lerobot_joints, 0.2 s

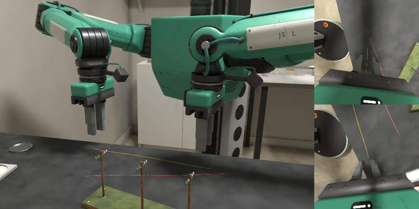R joints 104 10 -102 95 -78 79 -30, 527 60 57, 0 0 -100, 92 39 0, 26. L joints 125 68 -124 135 98 -81 169, 405 305 61, 1 0 -100, 95 30 1, 26. Torso joints 460. Camera 845 626 298, -66 -70 -27, -73 68 0
{"right_j1.pos": 103.6, "right_j2.pos": 10.2, "right_j3.pos": -101.8, "right_j4.pos": 95.4, "right_j5.pos": -77.5, "right_j6.pos": 79.4, "right_j7.pos": -30.4, "right_grip.pos": 23, "left_j1.pos": 125.4, "left_j2.pos": 68.3, "left_j3.pos": -123.8, "left_j4.pos": 134.6, "left_j5.pos": 97.9, "left_j6.pos": -81.1, "left_j7.pos": 169.5, "left_grip.pos": 24, "t1.pos": 459.8}

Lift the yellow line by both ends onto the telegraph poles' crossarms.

{"right_j1.pos": 102.9, "right_j2.pos": 9.9, "right_j3.pos": -102.2, "right_j4.pos": 95.0, "right_j5.pos": -78.0, "right_j6.pos": 79.0, "right_j7.pos": -30.4, "right_grip.pos": 20, "left_j1.pos": 124.4, "left_j2.pos": 68.6, "left_j3.pos": -124.3, "left_j4.pos": 134.6, "left_j5.pos": 96.7, "left_j6.pos": -80.4, "left_j7.pos": 169.3, "left_grip.pos": 21, "t1.pos": 459.7}
